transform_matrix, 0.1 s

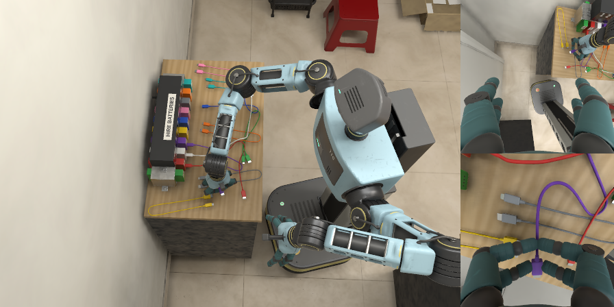R 457 -78 843, -1 0 -100, -98 -18 0, 0, tips 19 -6 108, 19 7 108, -19 13 108, -19 -14 108. L 344 229 1153, 29 -21 -93, -21 -97 15, 112, tips 19 66 131, 19 -66 131, -19 -66 131, -19 66 131. Base. Camera 522 477 2435, -8 -39 -92, -97 22 -1
right matrix: 0.175 -0.984 -0.005 0.457 -0.984 -0.175 0.002 -0.078 -0.003 0.005 -1.000 0.843; gripper: 0.000; thumb: 0.019 -0.006 0.108; index: 0.019 0.007 0.108; middle: -0.019 0.013 0.108; ring: -0.019 -0.014 0.108
left matrix: 0.933 -0.211 0.291 0.344 -0.153 -0.965 -0.212 0.229 0.326 0.153 -0.933 1.153; gripper: 0.112; thumb: 0.019 0.066 0.131; index: 0.019 -0.066 0.131; middle: -0.019 -0.066 0.131; ring: -0.019 0.066 0.131
base: 0.000 0.000 0.000

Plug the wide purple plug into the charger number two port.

right matrix: -0.189 -0.982 -0.010 0.455 -0.982 0.189 0.014 -0.097 -0.012 0.013 -1.000 0.874; thumb: 0.019 -0.001 0.105; index: 0.019 -0.001 0.103; middle: -0.019 0.005 0.104; ring: -0.019 -0.006 0.104
left matrix: 0.933 -0.211 0.291 0.344 -0.153 -0.965 -0.211 0.228 0.326 0.152 -0.933 1.153
